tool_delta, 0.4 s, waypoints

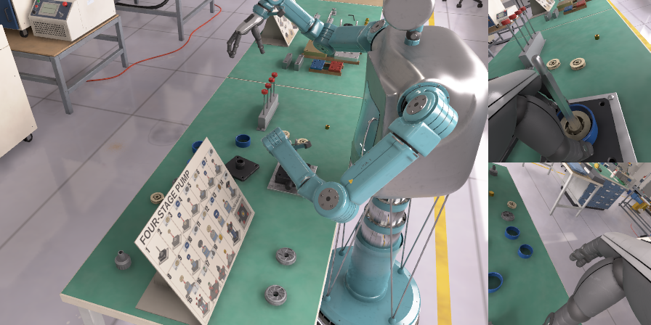R 15 674 1521, 4 99 -13, -95 0 -30, 96, tips 15 -12 123, 21 106 124, 4 106 125. L 173 923 1168, 37 93 3, 9 0 -100, 33, tips 15 -13 124, 15 -79 125, 6 -45 63. Base. Camera 1783, 0 62 79, 100 0 0

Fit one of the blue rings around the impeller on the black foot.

L500500500500500500502t500501500i500499500m500500501 B500500500
